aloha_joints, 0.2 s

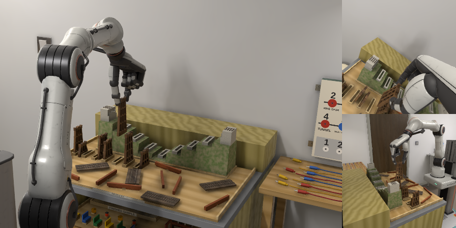R joints -19 12 79 -29 62 5, 692 201 1122, 0 1 -100, 100 3 0, 23, tips 21 35 176, 22 95 178, 9 64 89, -15 60 80, -31 60 73. Torso joints 428. Base. Camera -714 -717 1597, 85 43 -30, 46 -89 3
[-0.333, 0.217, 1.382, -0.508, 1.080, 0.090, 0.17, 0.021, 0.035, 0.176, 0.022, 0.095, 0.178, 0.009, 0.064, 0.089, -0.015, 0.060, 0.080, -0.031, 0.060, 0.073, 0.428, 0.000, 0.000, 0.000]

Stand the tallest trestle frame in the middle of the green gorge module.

[-0.280, 0.253, 1.257, -0.492, 1.153, -0.014, 0.06, 0.023, 0.055, 0.172, 0.024, 0.076, 0.173, 0.009, 0.064, 0.089, -0.015, 0.061, 0.080, -0.030, 0.059, 0.073, 0.428, 0.000, 0.000, 0.000]
